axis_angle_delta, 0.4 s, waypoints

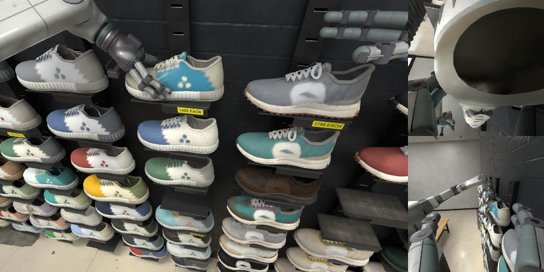R 416 -123 1537, 2 100 -7, 100 -2 0, 126, tips 0 -75 146, 12 74 147, -12 74 147. L 550 203 1375, 11 -73 -68, 99 13 2, 85, tips 0 57 145, 12 -47 146, -12 -43 146. Camera 82 16 1612, 75 14 -64, 18 -98 0

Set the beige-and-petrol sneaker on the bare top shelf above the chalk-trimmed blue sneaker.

right position: 0.0 0.0 0.0; rotation: 0.14 -0.96 -0.26 0.1
left position: -0.6 0.2 1.2; rotation: 0.31 -0.95 -0.04 0.3; gripper: 12.6; thumb: 0.0 1.9 0.0; index: 0.0 -2.4 0.0; middle: 0.0 -2.6 0.1
